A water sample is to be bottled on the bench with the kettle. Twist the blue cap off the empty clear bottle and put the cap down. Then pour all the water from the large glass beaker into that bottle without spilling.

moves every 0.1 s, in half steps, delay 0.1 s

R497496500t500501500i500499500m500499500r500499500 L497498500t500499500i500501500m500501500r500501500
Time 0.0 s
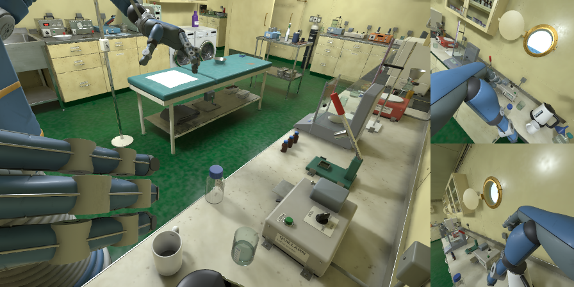C534 R459553301548561563587460472154t526483696i537667699m507668700r478668694e374459337 L459561471509553416400504492154t526517696i537333699m507332700r478331694e334482575

R500502510t500509502i500491501m500491500r500491500 L499504496t500491502i500509501m500509500r500509500
R507510522498502504500t500511502i500488501m500488500r500488500 L503512490500498500500t500489502i500512501m500512500r500512500
R513518538496504505500t500516501i500486501m500488500r500488500 L507520482500496500500t500484501i500514501m500512500r500512500
R518524547495506506500t500512500i500488500m500488500r500488500 L509526478499494498500t500488500i500512500m500512500r500512500
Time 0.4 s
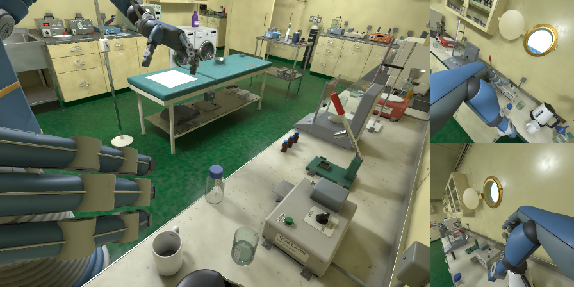C534 R460555304548562562588461471135t527495699i537654700m507656700r478657694e374459340 L459563470509553416400503491134t527505699i537346700m507344700r478343694e336485576

R520524553495508506500t500509500i500489500m500488500r500488500 L509530478497494500500t500491499i500511500m500512500r500512500
R520524553493508508500t500511500i500489500m500488500r500488500 L507530480497492500500t500490500i500510500m500512500r500512500
R517522550494508509500t500511500i500489500m500488500r500488500 L508530481497492500500t500495500i500501500m500501500r500506500
R516522548494506509500t500510500i500489500m500488500r500488500e510516573 L508528481499492498500t500499500i500501500m500501500r500501500
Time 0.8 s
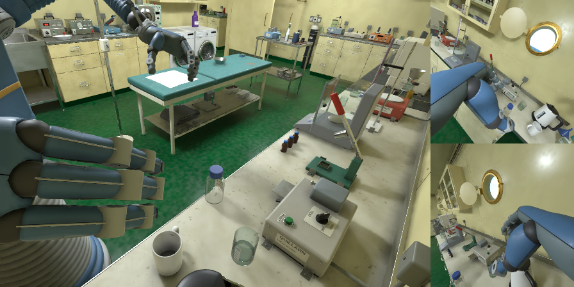C534 R464560312548566558588464468105t527509698i537639700m507641700r478641694e375460351 L462569466512553416401502488109t527492698i537358700m507357700r478357694e339502583

R516522545493506510500t500509500i500489500m500488500r500488500 L511528482498492497500t500498500i500501500m500501500r500502500
R518522544493508510500t500509500i500488500m500488500r500488500 L510528480498490497500t500487500i500508500m500506500
R518522544493508510500t500509500i500489500m500488500r500488500e496506558 L510530477496490498500t500497500i500503500m500504500e531586504
R522530556491510512500t500509500i500495500m500495500r500495500e480490550 L514538472496488498500t500493500i500504500m500503500e538580494
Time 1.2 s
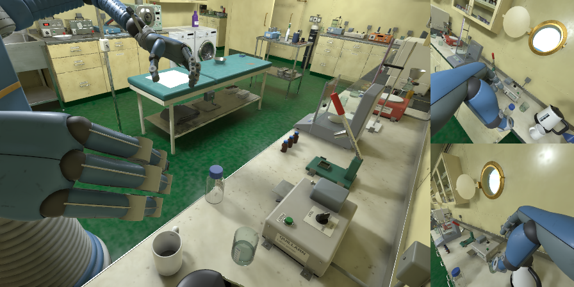C534 R467564320546571554589468466079t527520698i537624700m507626700r478626694e375461362 L464574463516553417401503483098t527485698i537362700m507360700r478359694e342519587

R527536570489514516500t500509500i500496500m500495500r500496500e464476545 L518550461496486498500t499505500i500498500e551574484
R538546587487518520500t500503499i500496499e453470550 L523564450497482500500e562578473
R542552599482520523500i500498500e450472553 L526572445497480500500e571578464
R546556608482522526500t500503500i500497500e454478549 L530574443496478498500t500502500e575582456
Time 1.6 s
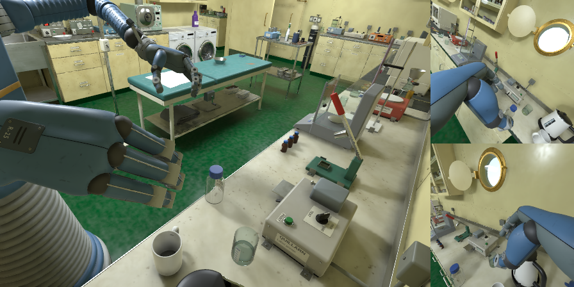C534 R473572332543578545588475460068t527527698i537620699m507621700r478622694e367456370 L468584456523552418403503474103t526489698i537361700m507361700r478359694e350530584

R546556611480522527500t501512499i500494499m500497499e466492561 L530578437494476499500
R547556612480522527500t500501500i501500500m500499500e482514579 L529578436494476499500
R547554612480522527500t500498500i500503500m500501500 L529578436494474499500
R548556614480522527500t499495501 L529578436496476498500
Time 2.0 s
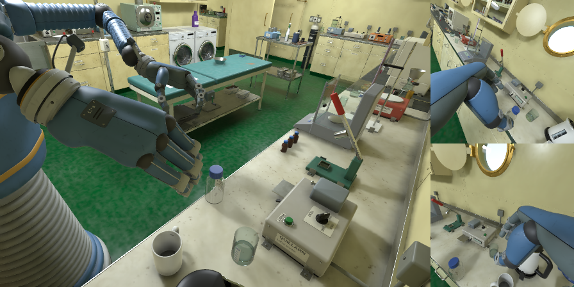C534 R481583350534589532585485450063t527531697i537619699m507620699r478622694e361455381 L474597447534550420408502462103t526490698i537361700m507361700r478359694e361543576

R550558613480522527500m500501500 L532580436497476500500
R553558613481520524500 L531580434497476500500
R551556612482520523500 L529582433497476500500e567586409
R551556614484518522500e563564510 L528582434497476500500e560586407
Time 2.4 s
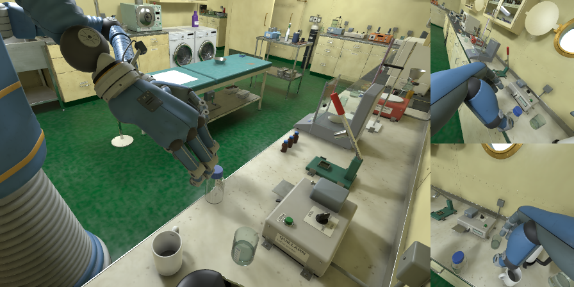C534 R489594368521596517580493440066t526529698i537620699m507621699r478622694e364461389 L481610437545549425414501450104t526490698i537361700m507361700r478359694e372556564

R551558614486518521500e579572488 L527582437497476500500e555586404
R553558613486516521500e598586467 L527580437497478500500e551580399
R552558609487516520500e609604455 L527580437497478500500e546576395
R551558604489514518500e615624453 L529578438497480500500e540572397
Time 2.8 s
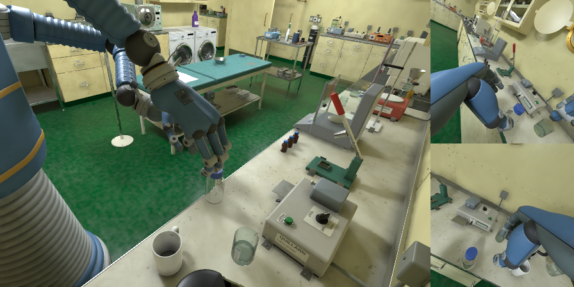C534 R497604387509599506573497432066t526529698i537620699m507621699r478622694e376473387 L487624427554547430421501439104t526490698i537361700m507361700r478359694e380569549

R547558595490514517500e613644460 L527572442500484500500e532562403
R539558581494512512500e600648470 L523560450500488500500
R528552557498506507500e574626479 L518542461
R515542534e546590488 L514526475
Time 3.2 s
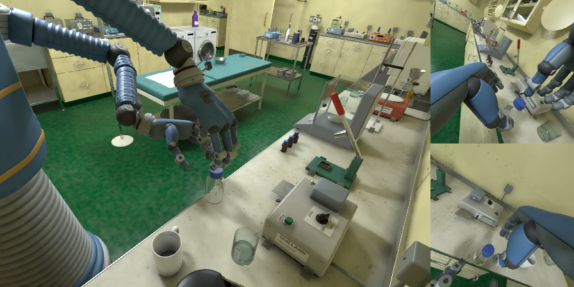C534 R504614402499600498567499426066t526529698i537620699m507621699r478622694e391494383 L492636419560547435426500433104t526490698i537361700m507361700r478359694e384578536

L506512485
hold
R496498498 L498498497
hold
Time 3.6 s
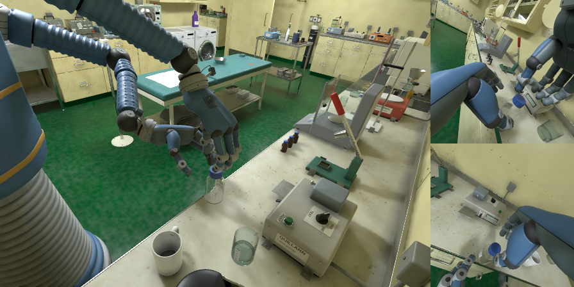C534 R505617404500600499567500426066t526529698i537620699m507621699r478622694e393497382 L493637417560547435426500433104t526490698i537361700m507361700r478359694e385580533

R498500497
hold
hold
R495496496 L498494497
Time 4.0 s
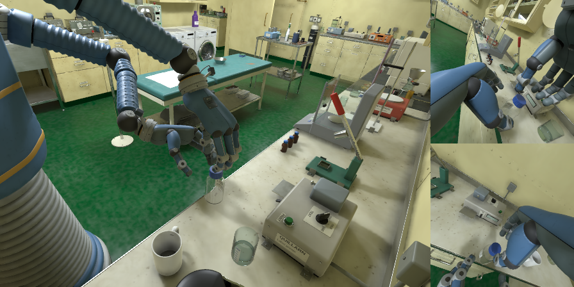C534 R506618404500600500568500426066t526529698i537620699m507621699r478622694e393497382 L493638418560547435426500433104t526490698i537361700m507361700r478359694e385580533

R494492495 L496492495
hold
hold
hold
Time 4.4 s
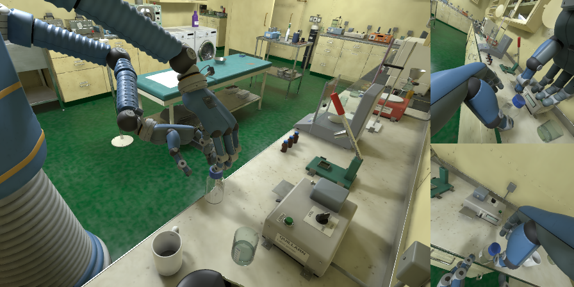C534 R505617404500600500568500426066t526529698i537620699m507621699r478622694e393496382 L493637417560547435426500433104t526490698i537361700m507361700r478359694e385579533

hold
R498506497t500506500i500496500m500495500r500495500 L506506491t500495500i500505500m500505500r500506500
R498516497 L513514480t500490500i500510500r500511500
R499530496i500496500m500495500r500495500 L525526466m500505500r500505500
R501542494t500502499i500499500m500499500 L532532459t500497500i500505500m500505500r500505500
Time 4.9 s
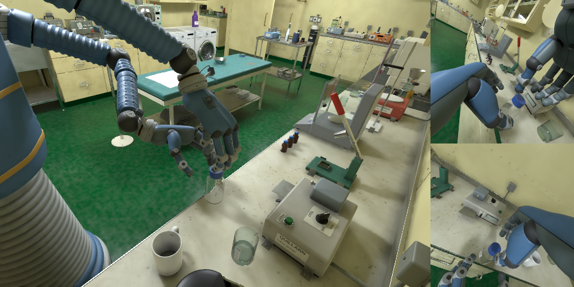C534 R505619404500600500568500426057t527534698i537617699m507616699r478618694e394498382 L494639416559547435426500433091t526483698i537368700m507365700r478367694e386580530

R501546494t500507499i500497500m500499500 L538536454t500498500m500505500
R499546496500502500500t500501500i501500500 L539538456i500502500m500501500
R498538497t500505500i500498500m500498500 L534534459t501491499i500506499m500501499
R498532497t500496500i500500501m500499500 L528528464t500499500i500501500m500501500
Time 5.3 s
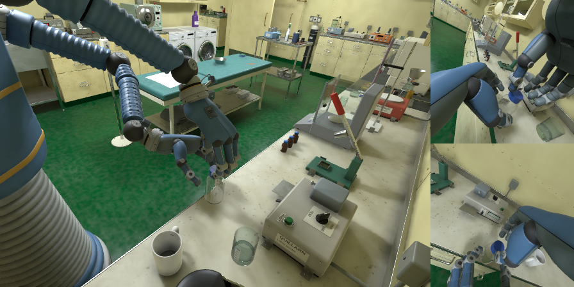C534 R506627403499600500567500426052t527538698i537615699m507615699r478616694e395504383 L501645409559547434426500433084t526480698i537371700m507369700r478369694e388584520

R498524497t500497500 L521522472i500498500
R498518497m500501500 L516516478
R496510498i500500499 L509508486
hold
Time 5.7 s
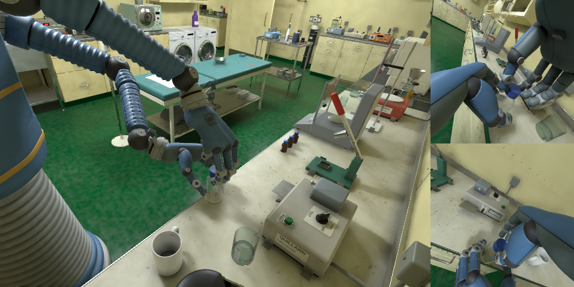C534 R506631403499600500567500426054t526535698i537615700m507615699r478616694e396507384 L505650404559547435426500433083t526479698i537371700m507370700r478369694e389585514

hold
hold
hold
hold
hold
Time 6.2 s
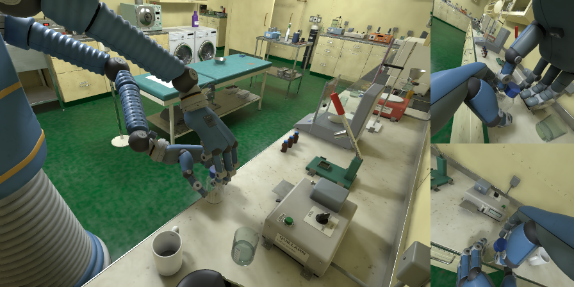C534 R506632403500600500567500426054t526535698i537615699m507615699r478616694e396507384 L506650404560547435426500433083t526479698i537371700m507370700r478369694e389585513

R497496500
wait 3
Rt500504500i500497500m500496500r500496500 Lt500496500i500504500m500504500r500504500
Rt500511500i500490500m500488500r500488500 Lt500488500i500512500m500512500r500512500
Rt500511500i500490500 Li500512500m500512500r500512500
Rt500501500i500501500m500501500r500496500 Lt500489500i500512500m500512500r500512500
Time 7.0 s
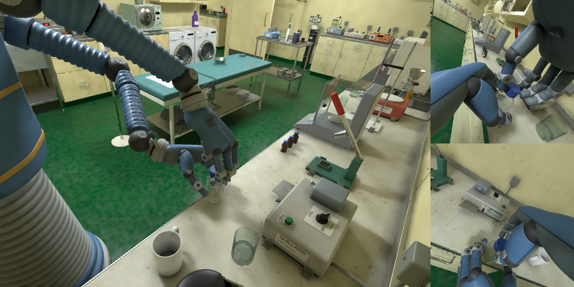C534 R506632403500600500567500426041t527541698i537609699m507607700r478608694e396507384 L506650404560547435426500433068t526472698i537378700m507378700r478377694e389585513

Rt501507498i500499499m500503499 Lt500502500i500501500m499500500r500506500
Rt502517495i500493498m500500498 Lt500492498i500504499m500502499
Rt502523494i500488497m500495498 Lt501480496i500509498m500504498
Ri499487497 Lt501473495i500514498m500507498
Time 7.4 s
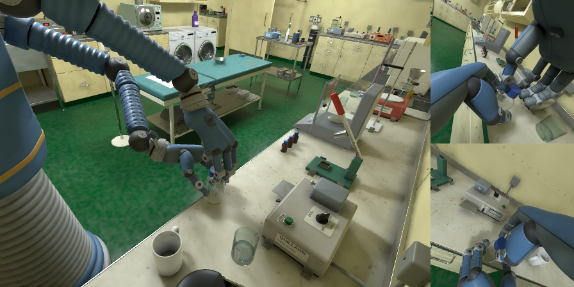C534 R506632403500600500567500426039t527545697i537610699m507609699r478607694e396507384 L506650404560547435426500433063t527470698i537382700m507381700r478385694e389585513

R496496498500498500500t502521495i499484497m500493499r500497500 Li500513497m500507498r500504499
R496496498500486500500e511514482 L497498500500504500500t501473495i500516497m500510498
R498496497500468500500t502521494m500493498 L498498501500510500500
R498496497502440499500t502522494 L501498502500522500500e497494522
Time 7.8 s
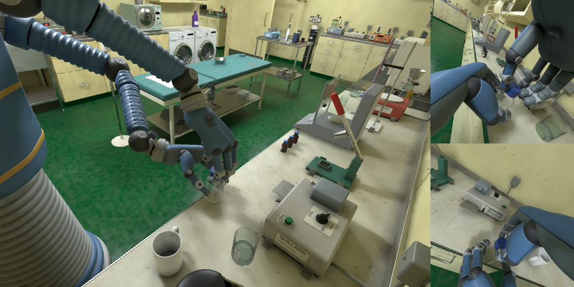C534 R506632403500600500570500428037t527545697i537610700m507607699r478605694e396505382 L506650404559547434426500433061t527469698i537383699m507381699r478386693e389585514

R499496498502412499500t500524494i500483496m501494498r500498500 L504496502500532500500
R494496499502392499500 L505496504500540500500
R493494500502386499500t493522494e522476376 L504496505500542500500
R493496500503398500500 L500496503500540500500
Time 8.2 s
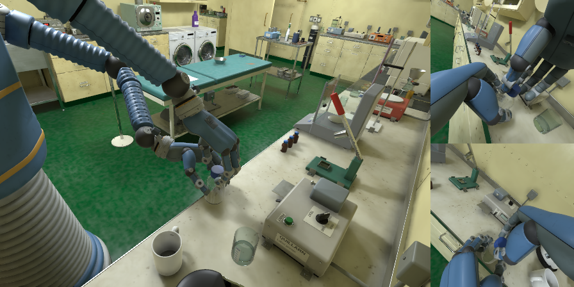C534 R507632403500600499595500469035t534547697i537610700m507605698r478603694e395494371 L507650403548547426416500446061t529469698i537383699m507382699r478388693e389582520

R493496500503414500500 L500496503500534500500t498473494
R496496498503428500500 L500496503500528500500
R497498500503434500500e539582333 L500496503500524500500
R497496500503440500500 L500496503500522500500
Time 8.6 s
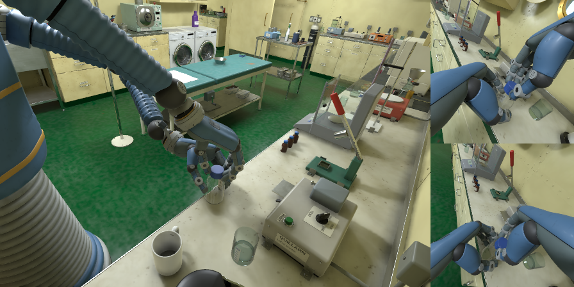C534 R506632403500600499598501519036t527547697i538609700m507607699r478603694e399496348 L506650404532547418407500464061t528469698i537382699m507382700r478387693e389579525

R499496498504442499500t499521494m501492498 L500496500500520500500
R499496496504446499500 L500496500502520499500
R498496497506444501500 L500498500502518499500
R498496497506444501500 L499498498502520499500
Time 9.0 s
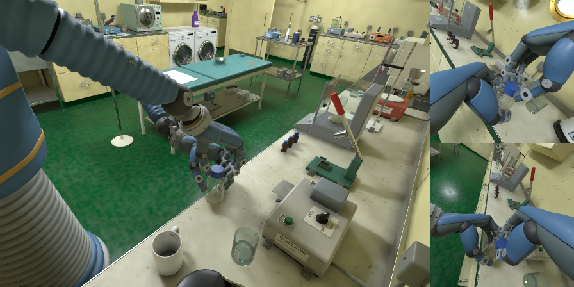C534 R506631403500600498586501550036t526546697i538608700m507607699r478603694e403511326 L506650404521547414403499475061t528468698i537382700m507381700r478387693e388579525

R499496498506444501500 L500498500499520498500
R499496498504444499500e510644463 L500498500499520498500t498474494i499516497m501510497
R499496498504444499500t500521494i499486496 L498498501500520500500
R497496500504448499500 L498498501502518499500
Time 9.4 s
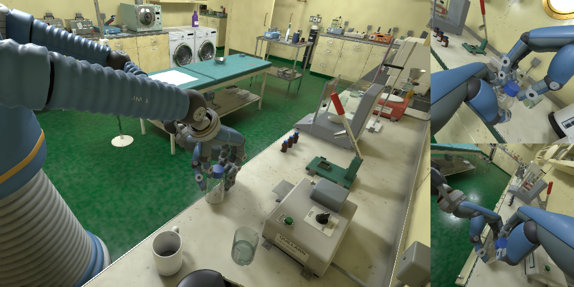C534 R506631403500600498566501575036t526546697i538608700m507607699r478603694e404530316 L507650404511547412401499487061t528468698i537382699m507381700r478388693e388581524

R497496500504456499500 L497498500502514499500
R498496501503472500500
R497496502 Lt497474495
hold
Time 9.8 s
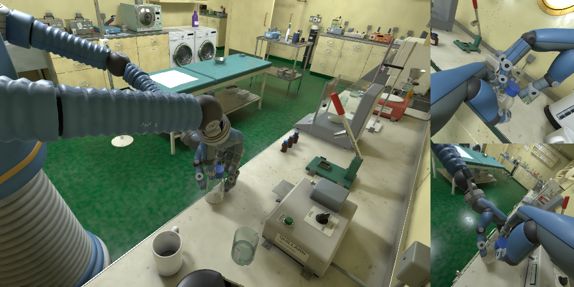C534 R506631402500600500546500589036t526545697i538608700m507607699r478603694e405539318 L507650404504547412400499495061t528468698i537382699m507381700r478388693e388582523

L494498499499500498500
hold
hold
hold
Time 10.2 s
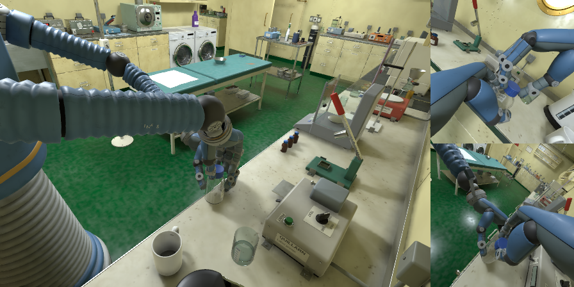C534 R506631403500600500545500589036t526545697i538607700m507607699r478603694e405539318 L507650404504547412400499495061t527468698i537382699m507381700r478388693e388582523

R494496499
hold
hold
R497496502
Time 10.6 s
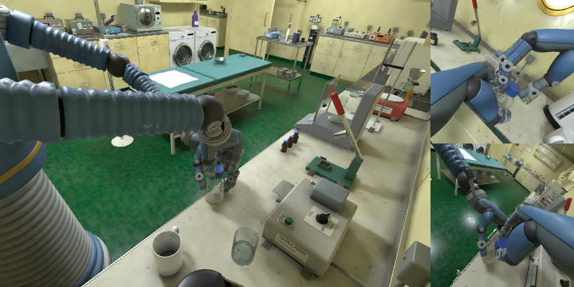C534 R506631402500600500545500589036t526545697i538607700m507607699r478603694e405538317 L506650404504547412400500495061t527468698i537382699m507381700r478388693e388582523

R497496502
R494496502
hold
R494496499
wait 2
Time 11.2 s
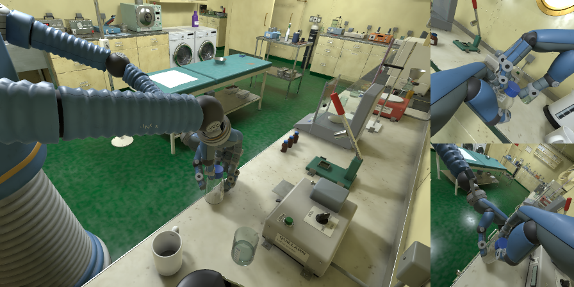C534 R505631402500600500546500589036t526545697i538607699m507607699r478603694e404538317 L506650403504547412400500495061t527468698i537382699m507381700r478387693e388583523

Rt500514497i499491498m500495499
Rt500503500i500498500m500499500
Rt500499500i500501500m500501500r500501500
Rt500498500i500502500m500503500r500503500
Rt500497500i500504500m500504500r500504500
Rt500494500i500506500m500506500r500507500
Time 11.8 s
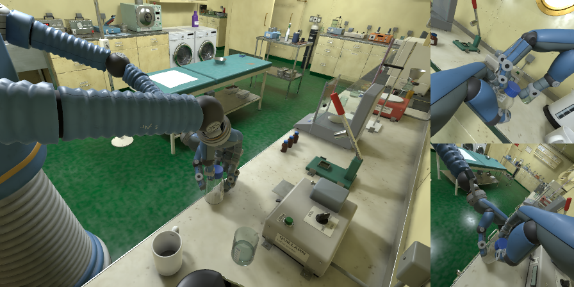C534 R505631402500600500545500589042t526542698i538610700m507610700r478605694e404538317 L506650403504547412400500495061t526469698i537383699m507381700r478387693e388583523

Rt500493500m500504500r500510500
Rt500495500i499501500r500508500
Rt500498500
Rr500501500
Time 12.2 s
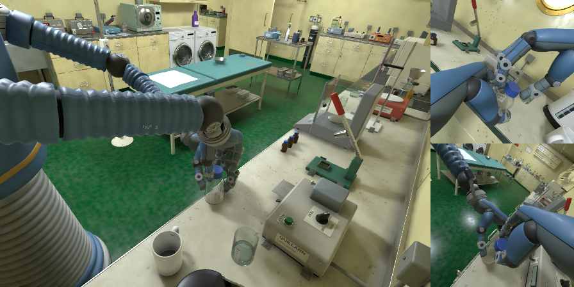C534 R505631402500600500545500589052t526536698i537614700m507614700r478615694e404538317 L506650403504547412400500496061t526469698i537383699m507381700r478387693e388583523

R497496502500504500500 L497498502500498500500
R500496503500516500500 L497498502500494500500
R501496504500530500500 L495496504500488500500
R500496503500544500500 L494496502500484500500
R500492503499552498500 L494496502500480500500
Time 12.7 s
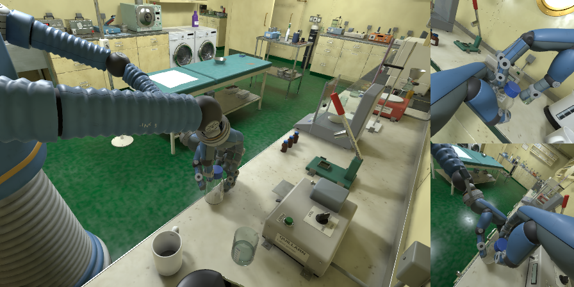C534 R506632403499600500554500584052t526536698i537613700m507614700r478615694e404534316 L506650403507547412400500492061t526469698i537383699m507381700r478387693e388581524

R497492502499556498500 L493496500500480500500
R495492504499556498500e501422544 L494498499500480500500
R495494504499556498500e501416567 L493498500500480500500
R494496502499556498500e499404601 L494498499500480500500
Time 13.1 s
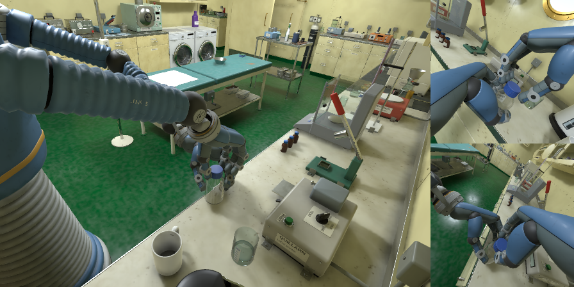C534 R506632403499600501578500562052t526536698i537613700m507614700r478615694e403518320 L506650404518547414402500480061t526469698i537383699m507381700r478387693e388579526

R494496502499554498500e495400634 L492496499500482500500
R494494502497556500500 L493496500498482501500
R496492501497558500500 L493496500498480501500
R497492502494562499500 L493498498498478501500
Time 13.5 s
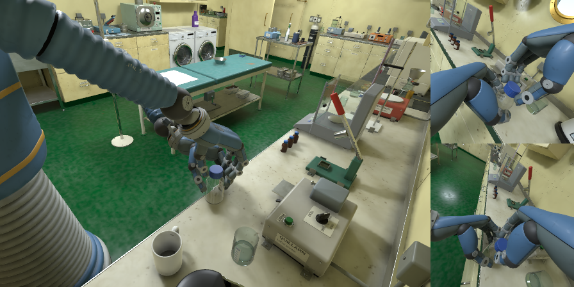C534 R506632403499600502594500534052t526536698i537613700m507614700r478615694e400498342 L506650404528547416405500468061t526469698i537383699m507381700r478387693e389578525

R498494501494564499500e481480657 L492498496500478500500
R497494502494576499500e484506642 L492498493500474500500
R498496501494592499500 L492498493500468500500
R497498500494606499500e496558618 L490498490500464500500
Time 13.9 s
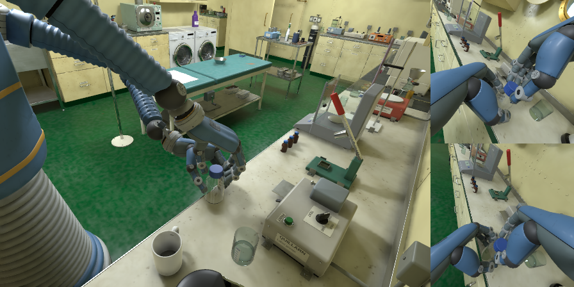C534 R506631403499600502600501494052t526536698i537613700m507614700r478615694e395493367 L506650404540547421411500455061t525469698i537383699m507381700r478387693e389579522

R496498501494612499500 L490498490500460500500
R494498505496600501500e517600572 L491498492500464500500
R492500506496578501500e520602547 L493498490500472500500
R491500504498550501500e521584524 L495498494500482500500
